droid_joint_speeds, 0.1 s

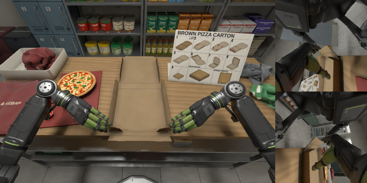R joints 19 43 -14 102 114 -99 -119, 352 -173 104, 19 66 -72, -81 53 27, 96, tips 15 -12 123, 21 105 124, 4 106 125, -12 107 121, -28 103 103. L joints 20 38 -14 102 111 -101 -117, 357 152 105, 18 -67 -72, 82 51 -27, 96, tips 15 12 123, 21 -106 124, 4 -107 125, -12 -107 122, -28 -103 103. Torso joints 431. Base. Head 0 49. Camera 100 -1 577, 66 0 -75, 0 -100 0

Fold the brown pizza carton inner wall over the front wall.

[0.24, 0.24, -0.39, -0.01, 0.18, -0.12, -0.58, 0.00, 0.000, 0.000, 0.000, 0.000, 0.000, 0.000, 0.000, 0.000, 0.000, 0.000, 0.000, 0.000, 0.000, 0.000, 0.000, 0.21, 0.22, -0.37, -0.01, 0.20, -0.13, -0.59, 0.00, 0.000, 0.000, 0.000, 0.000, 0.000, 0.000, 0.000, 0.000, 0.000, 0.000, 0.000, 0.000, 0.000, 0.000, 0.000, -0.010, 0.000, 0.000, 0.00, 0.00, 0.00]
